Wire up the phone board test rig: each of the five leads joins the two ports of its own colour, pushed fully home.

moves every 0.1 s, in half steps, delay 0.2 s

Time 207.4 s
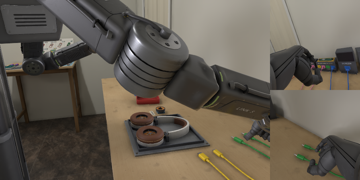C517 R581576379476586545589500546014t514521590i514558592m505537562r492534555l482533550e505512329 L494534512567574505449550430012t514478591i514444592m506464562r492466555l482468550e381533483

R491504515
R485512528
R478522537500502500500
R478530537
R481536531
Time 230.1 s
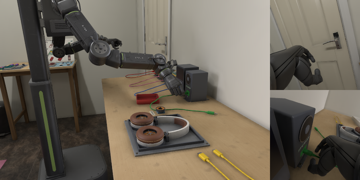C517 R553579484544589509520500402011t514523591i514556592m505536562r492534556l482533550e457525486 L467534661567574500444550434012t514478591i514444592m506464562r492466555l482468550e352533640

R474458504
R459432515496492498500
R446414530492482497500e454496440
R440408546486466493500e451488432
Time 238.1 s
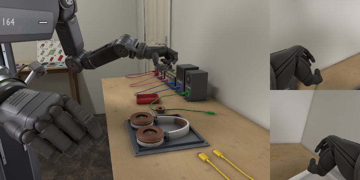C517 R487534305567575502557451435010t514523591i515556591m505536562r492534556l482533550e373510294 L532534432551575457415550486012t514478591i514444592m506464562r492466555l482468550e430533490

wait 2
L518520509t500501500i500499500
L539544517499496502500
L563566528498482511500
L576576534494464520500
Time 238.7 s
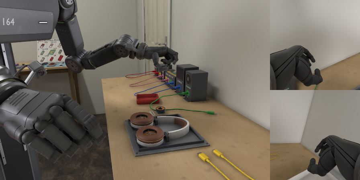C517 R487534305567575502557451435010t514523591i515556591m505536562r492534556l482533550e373510294 L535538433551575457415550485013t514478591i514443592m506464562r492466555l482468550e432533490

L578574533490452527500
L575570531488446530500
L568564527485444531500e558522394
L562562525483444530500e565510413
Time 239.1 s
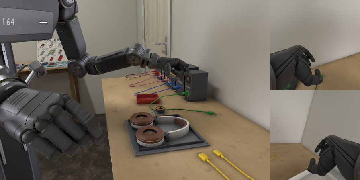C517 R487534305567575502558451435010t514523591i515556591m505536562r492534556l482533550e373510294 L549551439549580465415536461013t514479591i514443592m506464562r492466555l482468550e439539475

L556562524480444528500e570498438
L552562523479444525500e575490457
L545562522479448522500e572484472
L538560519481454519500e563482476
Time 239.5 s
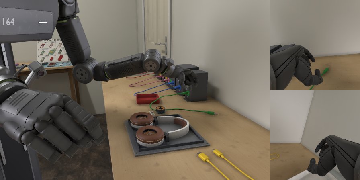C517 R487534305567575502557451435010t514523591i515556591m505536562r492534556l482533550e373510294 L558562443546584471426518435013t514479591i514443592m506464562r492466555l482468550e451540463

L525558513484464514500e549484486
L515552510487476509500e534486495
L506534506e521492501
L501516503497494501500e511496502
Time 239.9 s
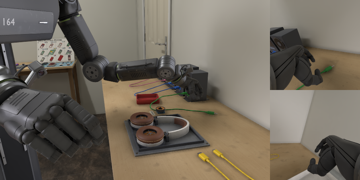C517 R487534305567575502558451435010t514523591i515556591m505536562r492534556l482533550e373510294 L565573446544586473445502416013t514479591i514443592m506464562r492466555l482468550e460537460

L499502502500498500500e504498500
hold
hold
hold
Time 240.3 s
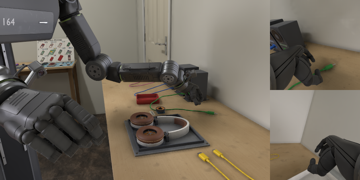C517 R487534305567575502557451435010t514523591i515556591m505536562r492534556l482533550e373510294 L565576446544586473449500414013t514479591i514443592m506464562r492466555l482468550e461537460

hold
L499500502
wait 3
L513504494
L525512487500498500500
L535522479
L535530479500498500500e544480476
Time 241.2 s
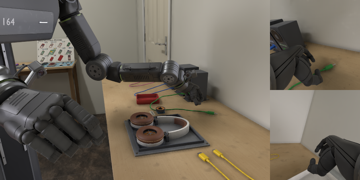C517 R487534305567575502557451435010t514523591i515556591m505536562r492534556l482533550e373510294 L567577445544586473449500414013t514479591i514443592m506464562r492466555l482468550e463536459

L527534484500498500500e541478488
L516534494e532482494
L507530497
L503524499
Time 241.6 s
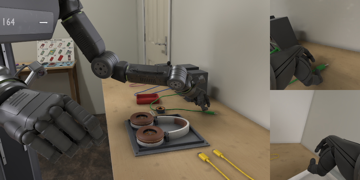C517 R487534305567575502557451435010t514523591i515556591m505536562r492534556l482533550e373510294 L573583442544586474450500413013t514479591i514443592m506464562r492466555l482468550e470532456

L500514500
hold
hold
hold
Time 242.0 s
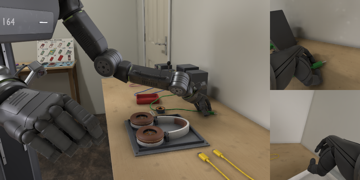C517 R487534305567575502557451435010t514523591i515556591m505536562r492534556l482533550e373510294 L573586442544586474450500413013t514479590i514443592m506464562r492466555l482468550e472531455

hold
Lt500495500i500505500
hold
Li500505500
Li501505500
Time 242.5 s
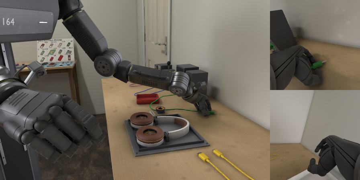C517 R487534305567575502557451435010t514523591i515556591m505536562r492534556l482533550e373510294 L573587442544586474450500413007t515475590i515447592m506464562r492466555l482468550e472531455

Li501505500
Lt500498500
Lt500497500
Lt500499500
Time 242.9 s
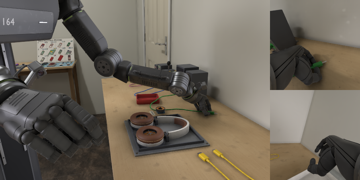C517 R487534305567575502557451435010t514523591i515556591m505536562r492534556l482533550e373510294 L573587442544586474450500413003t515473590i516451592m506464562r492466555l482468550e472531455

Lt501490495i502511494m500500499r500500499l500499499
Lt502480487i504520485m500500497r500500497l501500498
Lt503477484i505522482l501500498
Lt502481489i503518487m500500497l501500498
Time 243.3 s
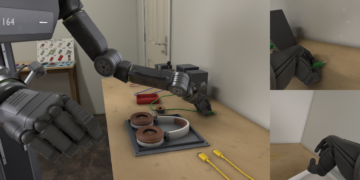C517 R487534305567575502557451435010t514523591i515556591m505536562r492534556l482533550e373510294 L573587442544586474450500413001t515472590i516453591m506463560r492466553l482467549e472531455

Lt502486493i503515491m500500497r500500498l501500498
L497500501t501491496i502510495r500500498l500500498
Lt500494497i501508496m500500497r500500498l500500498
Lt500495498i501507497r500500498l500500498
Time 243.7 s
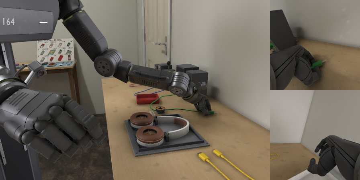C517 R487534305567575502557451435010t514523591i515556591m505536562r492534556l482533550e373510294 L573587442544586474450500413000t515471590i515453592m506463557r492466551l483467546e472531455

Lt500494497m500500498r500500498
Lt501493497i502507496m500500498r500500498l500500498
L499496502t501492496i502508495r499499498
L499488502t501491496m500499499l500499499
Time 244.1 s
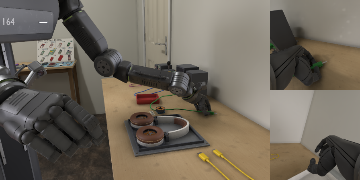C517 R487534305567575502557451435010t514523591i515556591m505536562r492534556l482533550e373510294 L573587442544586474450500413001t515472590i516453592m506463554r492467549l482467544e471531455

L499474502t500495498i499506497m500499499
L499460502t500496498i499505497r500499499
L499452502l500499499
L499450502t501495498i501505498r500499500
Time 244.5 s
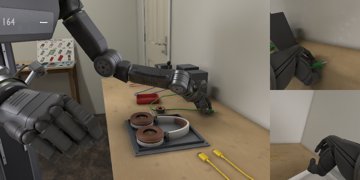C517 R487534305567575502557451435010t514523591i515556591m505536562r492534556l482533550e373510294 L573583442544586474450500413002t515472590i515454592m506462553r491466548l482466543e471532456

L499458502r500499500
hold
L499490502i501505497
hold
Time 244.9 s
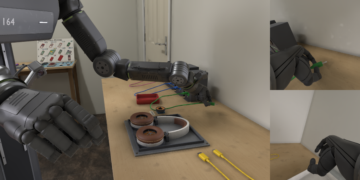C517 R487534305567575502557451435010t514523591i515556591m505536562r492534556l482533550e373510294 L573576442544586474450500413002t515473590i516453592m506462553r492464547l482465543e470532457

hold
L495470504498500496500
L492440509495500492500
L484410518491500487500e477510535
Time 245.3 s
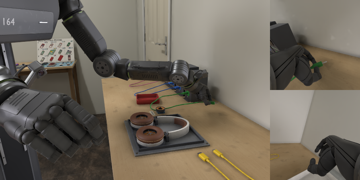C517 R487534305567575502558451435010t514523591i515556591m505536562r492534556l482533550e373510294 L573573442545585474450500413002t515473590i516454592m506462553r492464547l482465543e470533457

L477394525490500482500t501494498e471510546
L466386538488500478500t501493497i501507496
L457384549487500475500t501492497
L449392562486498474500t502491496i502508495
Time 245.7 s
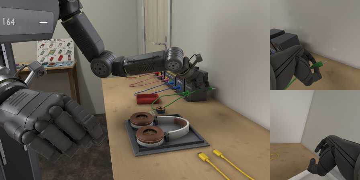C517 R487534305567575502558451435010t514523591i515556591m505536562r492534556l482533550e373510294 L570557446553579469450500413002t515472590i516454592m506462553r492464547l482465543e464535465

L439402573484496473500t501490495i502509494
L432418585486490474500i502510494e427508558
L428432591487484475500t501489495e423506550
L425448599490478479500e418504540
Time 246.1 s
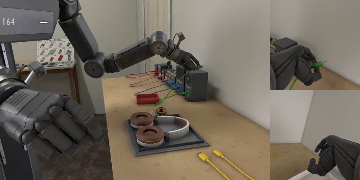C517 R487534305567575502558451435010t514523591i515556591m505536562r492534556l482533550e373510294 L559537460567565465453500412002t515472590i516454591m506462553r492464547l482465543e453537475

L422464604492474483500e415504529
L423480610494470487500e415502522
L424492613498468492500e419500515
L427506615499468497500e427498510
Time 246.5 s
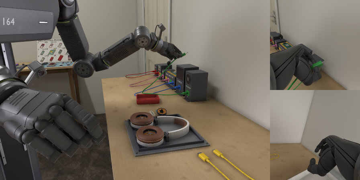C517 R487534305567575502558451435010t514523591i515556591m505536562r492534556l482533550e373510294 L547530476577557471465500406001t515472590i516454591m506462553r492464547l482465543e438537481

L429518616501466503500e436496507
L436530616502466508500e449496506
L441540614503466514500e462494507
L449552614502466520500e479494508
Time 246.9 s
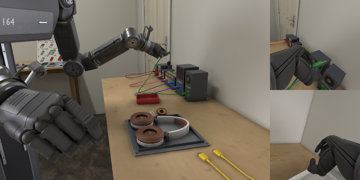C517 R487534305567575502557451435010t514523591i515556591m505536562r492534556l482533550e373510294 L534533499581558489487500401001t515472590i516454591m506462553r492464547l482465543e426536484

L456562614501466524500e494494510
L467570612501466529500e512494515
L479580608498468532500e529494518
L495588601497470534500e549494519
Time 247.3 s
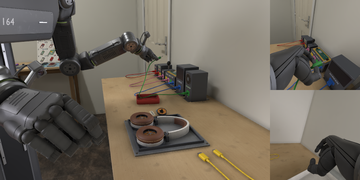C517 R487534305567575502557451435010t514523591i515556591m505536562r492534556l482533550e373510294 L526545519572569504506500400001t515472590i516454591m506462553r492464547l482465543e423535486

L509596594496474536500e567492521
L525600584495480535500
L538602571494486532500
L547596556496492521500
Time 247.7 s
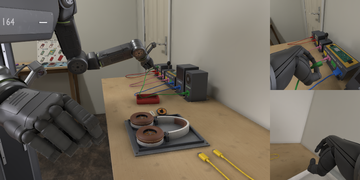C517 R487534305567575502558451435010t514523591i515556591m505536562r492534556l482533550e373510294 L528560534557581511519500402001t515472590i516454591m506462553r492464547l482465543e434534489

L550586541
L547568527t502490496i502509495
L538550515
L523530508
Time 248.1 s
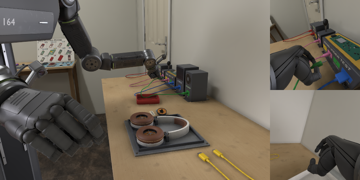C517 R487534305567575502558451435010t514523591i515556591m505536562r492534556l482533550e373510294 L536576543549587511523500403001t515472590i516454592m506462553r492464547l482465543e449531490

hold
Lt500493497i500508496r500499499
Lt500496498i499505497
Lt500497499i500504498m500500501r499500500l500500501
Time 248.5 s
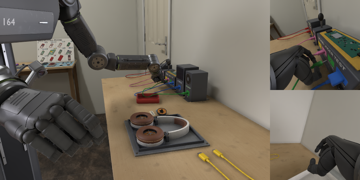C517 R487534305567575502558451435010t514523591i515556591m505536562r492534556l482533550e373510294 L540579544549587511523500403001t516472590i516453592m506462553r492464547l482465543e453530489

L498500499r500501501
Lm500500502r500501502
L498500499
L499500497
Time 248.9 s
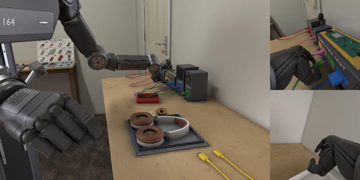C517 R487534305567575502558451435010t514523591i515556591m505536562r492534556l482533550e373510294 L540580544549587511523500403002t516473591i515453592m506462554r492465548l482465544e453530489

hold
hold
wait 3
L500498500500504500500t500494497i501505497l501500501
L502498501500506500500t501490495i502509494
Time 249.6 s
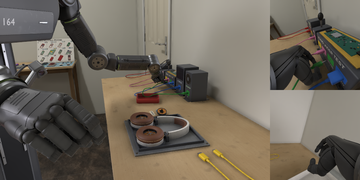C517 R487534305567575502558451435010t514523591i515556591m505536562r492534556l482533550e373510294 L540580543549587511523500403002t516473591i515453592m506462555r492465549l482465544e453530489

L503498502500508500500t501485492i503513491
L505500503500508500500m500500499r500499499l500500499
L506500502i502514491
Li503514491m500500498r500499498
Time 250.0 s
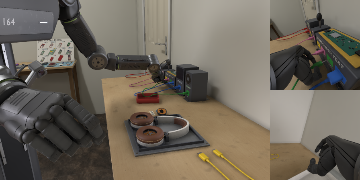C517 R487534305567575502558451435010t514523591i515556591m505536562r492534556l482533550e373510294 L541580544549587509519500402001t516471590i516454592m506462555r492464549l482465544e453530490

L502498501
hold
hold
hold
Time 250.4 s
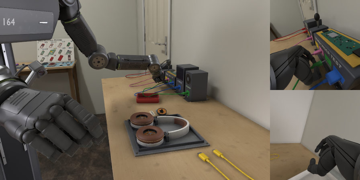C517 R487534305567575502558451435010t514523591i515556591m505536562r492534556l482533550e373510294 L541580544549587509518500402001t516472590i516454592m506462553r492464547l482465543e454529490

hold
hold
hold
L497496501
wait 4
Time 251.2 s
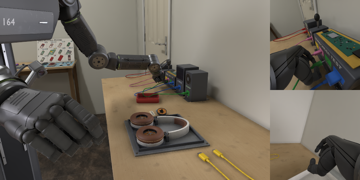C517 R487534305567575502558451435010t514523591i515556591m505536562r492534556l482533550e373510294 L541580544549587509518500402001t516472590i516454592m506462553r492464547l482465543e454529490

L500502500
L501504498
L503504499
L503502499
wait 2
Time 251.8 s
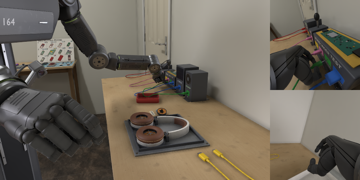C517 R487534305567575502558451435010t514523591i515556591m505536562r492534556l482533550e373510294 L542580544549587509518500402001t516472590i516454592m506462553r492464547l482465543e455529490

L497500501
hold
hold
L500498500
L502498501
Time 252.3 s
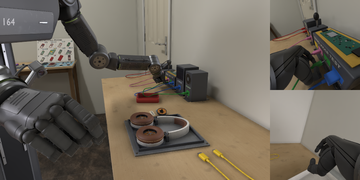C517 R487534305567575502558451435010t514523591i515556591m505536562r492534556l482533550e373510294 L542581544549587509518500402001t516472590i516454592m506462553r492464547l482465543e455529490

L504498500
L504498500
L504496500
L503496502
hold
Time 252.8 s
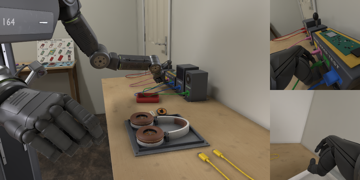C517 R487534305567575502557451435010t514523591i515556591m505536562r492534556l482533550e373510294 L543581544549587509518500402001t515472590i516454591m506462553r492464547l482465543e456529489

L502498501
Lt502484492i503515490
Lt503482490i504517488
Lt503479487i505520485
Lt504475483i506522480
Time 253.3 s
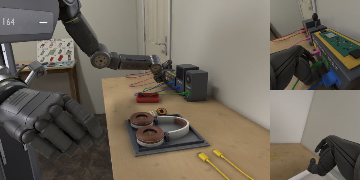C517 R487534305567575502557451435010t514523591i515556591m505536562r492534556l482533550e373510294 L543580544549587509518500402001t515471590i516454592m506462553r492464547l482465543e457529489

L502496501t504473480i506524477
L506492502t505472479i507525476
L511492502t505473479
L511494502
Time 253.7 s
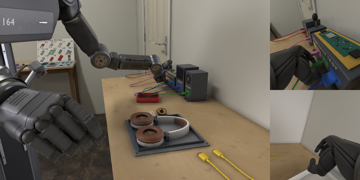C517 R487534305567575502557451435010t514523591i515556591m505536562r492534556l482533550e373510294 L544580544549587509518500402000t515471590i516454592m506462553r492464547l482465543e457528489

L511496502
L513496501
L515498502
L516498501
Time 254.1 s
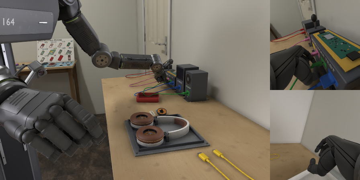C517 R487534305567575502557451435010t514523591i515556591m505536562r492534556l482533550e373510294 L545580544549587509518500402000t513470590i515453592m506462553r492464547l482465543e459528489

L518498502
L521500501
hold
L518500502
